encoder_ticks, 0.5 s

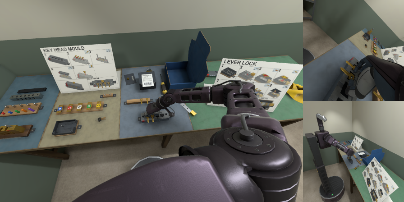R joints 48 55 -88 100 85 -31 -42, 388 -138 34, 0 0 -100, 25 97 0, 12, tips 15 22 91, 14 56 91, 6 37 58, -8 34 51, -18 33 46. Torso joints 793. Base. Head -21 58. Camera 115 -28 677, 50 -19 -85, -36 -93 0
2589,2669,1042,3180,3013,1696,1568,12,15,22,91,14,56,91,6,37,58,-8,34,51,-18,33,46,793,0,0,2048,1805,2706

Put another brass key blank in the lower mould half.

2639,2643,1040,3143,3067,1662,1546,12,15,22,91,14,56,91,6,37,61,-8,34,54,-17,33,48,792,0,0,2048,1806,2705
